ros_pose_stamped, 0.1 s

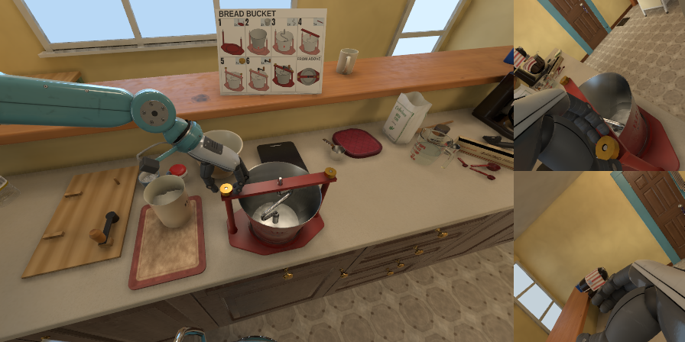R 506 -446 531, 99 0 -14, 0 -100 0, 40, tips 15 19 124, 21 74 125, 4 74 125. L 416 106 216, 0 1 -100, -15 99 1, 33, tips 16 -23 124, 24 -71 125, 6 -71 125. Base. Head 5 46. Camera 113 7 591, 70 6 -72, 8 -100 0
right_pose: {position: {x: 0.5057, y: -0.4462, z: 0.5305}, orientation: {x: 0.755, y: 0.001, z: 0.656, w: 0.000}}
right_gripper: {position: 0.0403}
right_thumb: {thumb_x: 0.0153, thumb_y: 0.0191, thumb_z: 0.1239}
right_index: {index_x: 0.0208, index_y: 0.0745, index_z: 0.1255}
right_middle: {middle_x: 0.0038, middle_y: 0.0743, middle_z: 0.1251}
left_pose: {position: {x: 0.4163, y: 0.1057, z: 0.2162}, orientation: {x: 0.075, y: -0.997, z: -0.005, w: 0.001}}
left_gripper: {position: 0.0332}
left_thumb: {thumb_x: 0.0157, thumb_y: -0.0226, thumb_z: 0.1244}
left_index: {index_x: 0.0236, index_y: -0.0711, index_z: 0.1255}
left_middle: {middle_x: 0.0062, middle_y: -0.0706, middle_z: 0.1250}
base: {forward: 0.0000, left: 0.0000, turn_left: 0.000}
head: {pan: 0.081, tilt: 0.799}

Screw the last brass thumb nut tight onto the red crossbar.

right_pose: {position: {x: 0.5058, y: -0.4465, z: 0.5300}, orientation: {x: 0.755, y: 0.001, z: 0.656, w: 0.000}}
right_thumb: {thumb_x: 0.0153, thumb_y: 0.0200, thumb_z: 0.1239}
right_index: {index_x: 0.0208, index_y: 0.0743, index_z: 0.1254}
right_middle: {middle_x: 0.0038, middle_y: 0.0747, middle_z: 0.1252}
left_pose: {position: {x: 0.4152, y: 0.1045, z: 0.2173}, orientation: {x: 0.205, y: -0.979, z: -0.001, w: 0.002}}
left_gripper: {position: 0.0337}
left_thumb: {thumb_x: 0.0159, thumb_y: -0.0223, thumb_z: 0.1244}
left_index: {index_x: 0.0239, index_y: -0.0716, index_z: 0.1255}
left_middle: {middle_x: 0.0062, middle_y: -0.0706, middle_z: 0.1249}
